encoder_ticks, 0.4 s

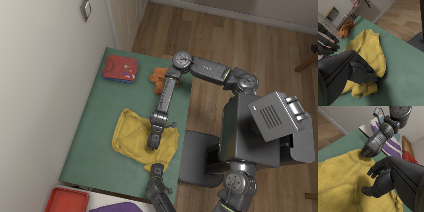R joints 83 21 -102 105 81 -45 -3, 407 73 102, 0 -8 -100, 3 100 -8, 30, tips 13 17 105, 18 60 106, 3 61 105, -11 61 103, -23 63 91. L joints 40 69 -70 116 95 -48 -58, 358 205 25, 0 0 -100, -1 100 0, 0, tips 10 -32 106, 14 -44 106, 4 -44 106, -10 -38 102, -23 -40 92. Torso joints 717. Base. Camera 423 269 1155, 1 -36 -93, -98 -20 7
2992,2282,887,3238,2971,1531,2012,30,13,17,105,18,60,106,3,61,105,-11,61,103,-23,63,91,2506,2836,1247,3366,3128,1496,1386,0,10,-32,106,14,-44,106,4,-44,106,-10,-38,102,-23,-40,92,717,0,0,2048

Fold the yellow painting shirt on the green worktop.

2992,2391,910,3227,2999,1551,1988,30,13,18,105,18,60,106,3,61,105,-11,62,103,-23,63,91,2506,2836,1247,3366,3128,1496,1386,0,15,-57,96,16,-29,100,4,-38,103,-10,-38,103,-23,-40,92,717,0,0,2048
